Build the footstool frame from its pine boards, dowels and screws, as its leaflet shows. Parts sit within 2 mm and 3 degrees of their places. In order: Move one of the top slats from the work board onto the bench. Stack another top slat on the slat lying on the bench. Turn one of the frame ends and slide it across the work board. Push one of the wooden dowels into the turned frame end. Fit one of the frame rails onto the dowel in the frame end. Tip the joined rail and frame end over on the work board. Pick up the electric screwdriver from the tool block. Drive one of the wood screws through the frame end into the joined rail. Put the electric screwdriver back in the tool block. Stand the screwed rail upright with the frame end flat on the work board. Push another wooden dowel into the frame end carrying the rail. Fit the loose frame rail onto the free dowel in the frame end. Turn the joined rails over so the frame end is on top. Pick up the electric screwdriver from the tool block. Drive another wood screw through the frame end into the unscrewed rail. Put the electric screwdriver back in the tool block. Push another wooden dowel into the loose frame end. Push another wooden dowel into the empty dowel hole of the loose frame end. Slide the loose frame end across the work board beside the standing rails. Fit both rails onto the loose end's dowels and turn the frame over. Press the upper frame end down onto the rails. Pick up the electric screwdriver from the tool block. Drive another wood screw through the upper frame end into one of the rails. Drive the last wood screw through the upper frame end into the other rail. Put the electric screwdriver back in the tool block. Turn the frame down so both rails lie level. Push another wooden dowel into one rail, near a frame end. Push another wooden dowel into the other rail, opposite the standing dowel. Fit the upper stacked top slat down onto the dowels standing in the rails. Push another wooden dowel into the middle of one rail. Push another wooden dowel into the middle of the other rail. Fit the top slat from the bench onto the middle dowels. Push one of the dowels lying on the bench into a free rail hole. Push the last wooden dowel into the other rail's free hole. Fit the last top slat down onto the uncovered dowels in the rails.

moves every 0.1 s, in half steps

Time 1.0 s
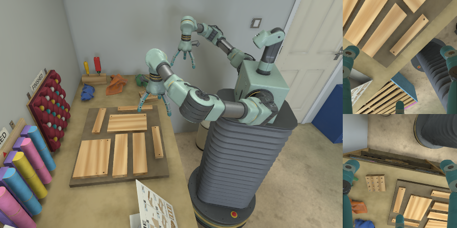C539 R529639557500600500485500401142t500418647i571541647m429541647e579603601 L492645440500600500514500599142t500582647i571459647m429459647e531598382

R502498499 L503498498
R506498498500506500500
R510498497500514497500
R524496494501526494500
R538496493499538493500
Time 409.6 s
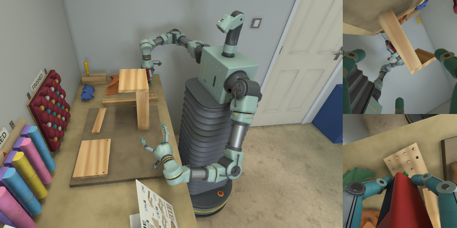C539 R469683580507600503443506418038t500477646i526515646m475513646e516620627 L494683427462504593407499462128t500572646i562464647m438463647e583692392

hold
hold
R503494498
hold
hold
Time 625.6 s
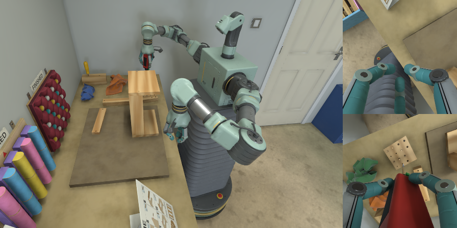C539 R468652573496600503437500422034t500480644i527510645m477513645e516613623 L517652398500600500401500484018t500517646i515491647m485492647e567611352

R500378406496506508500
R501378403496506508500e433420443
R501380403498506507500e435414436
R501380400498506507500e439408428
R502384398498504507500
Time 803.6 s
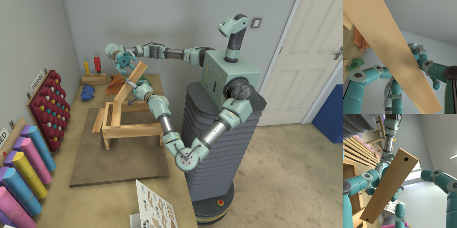C539 R457622493562502422445429455080t500451646i542524646m458524646e482629573 L460638478437502578444430456036t500540647i513486642m487486642e530662376

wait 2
R502498499505500506500t500505500i496497500m504497500 L509498495490502497500
R499502498509498515500 L516502495481504495500t500469488i504520497m495519497
R491508502515498529500t500505500m504498500 L530506490467506493500
R485520504519498538500t500505500i496498500m504498500 L542516485454506490500e481394456
R476530508527496548500t500505500i496498500m504498500 L548524480443504486500e477372460
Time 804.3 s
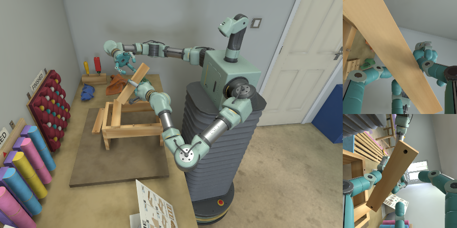C539 R455624494562513423453427450071t500456647i538522646m462522646e481625571 L462639477439514578440427467037t500540646i513486642m487486642e528651371

R470540510532492554500t500505500m504498500 L547532479436500479500
R464544513534490557500t500505500i496498500m504498500 L538536481435492472500
R460548513534488557500t500505500i496498500m504498500 L527538482437486465500
R458550515534486557500t500505500m504498500 L513538485444478460500
R458552515537484557500t500505500i496498500m504498500 L501538489448474456500
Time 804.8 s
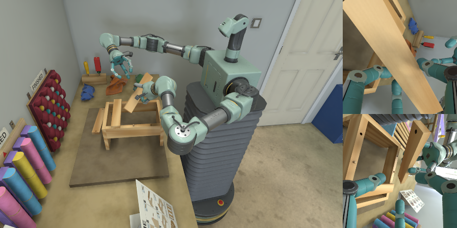C539 R447635497553554434487428431058t500464647i533519646m467519646e479613565 L470649472444558559427432498036t500540646i513486642m487486642e519623372

R461552515539482556500t500505500i496498500m504498500 L491536492455470452500
R461552512540480555500t500505500m504498500 L484536495458468449500
R461552512540478552500t500505500i497498500m504498500 L476536496463468445500
R462552509541476549500t500505500i497498500m504498500 L472538496464468444500
R463550511542476548500t500505500i497498500m504497500 L468536497468470446500
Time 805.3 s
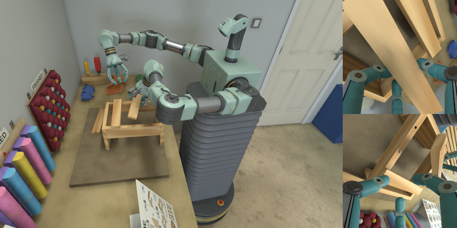C539 R435649501528589465528457414044t500472647i528516646m473516646e478606560 L467660470468593520405468495036t500540646i513486642m487486642e508607391

R466548509543476545500t500505500i497498500m504497500 L469536499471474449500
R472540506541478539500t500505500i497498500m504497500 L474532500475480458500
R479532506536480533500t500505500i497498500m504498500 L483530501480484468500
R488520501527484525500t500505500i497498500m504498500 L492530499
R496508501519488518500t500505500i497498500m504498500 L499532498495496494500
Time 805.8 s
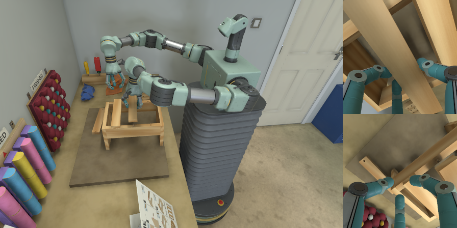C539 R428659504504600495550494413032t500480647i523514646m479512646e477602556 L462668469497600499401497483036t500540646i513486642m487486642e502605410

R502500499510494510500t500505500i497498500m504498500 L503524498
Rt500505500i497498500m504498500
Rt500505500i497498500m504498500
Rt500505500i497498500m504498500 L504496499500500500500
Rt500505500i497498500m504497500
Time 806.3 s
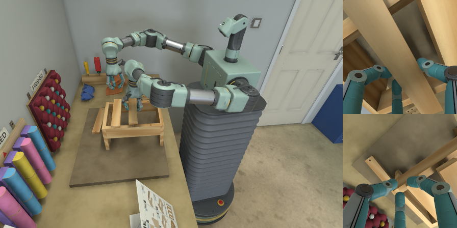C539 R427659504500600500552500415019t500487647i519511646m484509647e477602555 L462671469497600499402497483036t500540646i513486642m487486642e502607411

Rt500505500i497498500m504497500
Rt500505500i496498500m504497500
Rt500505500m504498500
Rt500504500i496498500m505498500
Ri496498500m505498500
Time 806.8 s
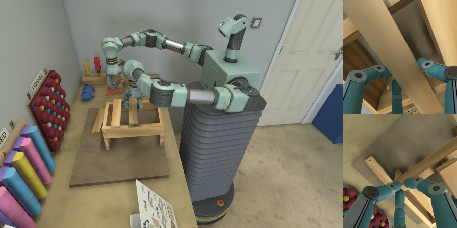C539 R427659504500600500552500415007t500495647i515508646m490506647e477602555 L462671469497600499401497483036t500540646i513486642m487486642e502607411

Rm505497500 L503500498
Ri496498500m505497499 L504508499
Ri496498500m505497499 L506514498499502498500
Ri496498500 L506516498
Ri496498500m504497499 L503514498
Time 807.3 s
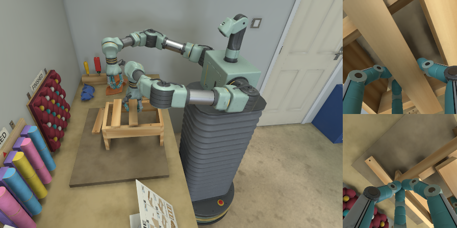C539 R427659504500600500552500415001t500494647i510506647m493505648e477602555 L462673469498600498401498484036t500540646i513486642m487486642e502608411

Ri496497500 L503512498
Ri495497500 L502510499
hold
Rt500506497i495497497m508495496
Rt500505498i496498497m508496496
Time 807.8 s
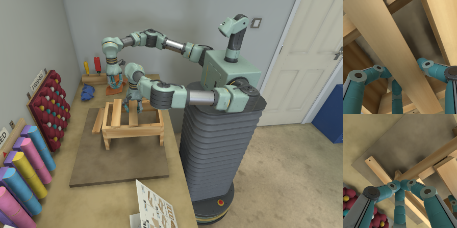C539 R427659504500600500552500415000t500494648i507504647m493504648e477602555 L462675469497600498401497484036t500540646i513486642m487486642e502609411

Rm507496496 L503504498500500500500
Rt500505497i496498497m507496496
hold
R503498498t500505497i495497497
Rm507496496 L503498498500500500500
hold
hold
Rt500504497
Rm507497496
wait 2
Rt500504498
Rm506497497 Lt500474492i502515498m497514499
Lt500490498i500504500m500504500
Lt500501500i501500500m499500500
Rm506498497 Lt500502500i502499500m498499500
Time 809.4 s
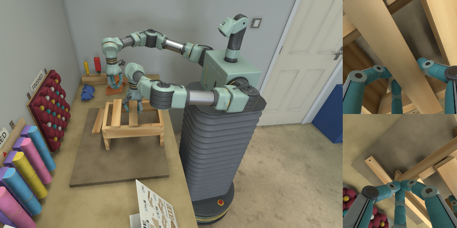C539 R427659504500600500552500415000t500493647i507504647m494504648e477602555 L462675469497600498401497484038t500541646i513485643m487485642e502609411

Lt500503500i504499500m496499500
Lt500503500i505499500m495499500
Rt500503498 Lt500507500i519493503m481493503
Lt500506500i523491503m477493504
Lt500501500i518495503m482495503
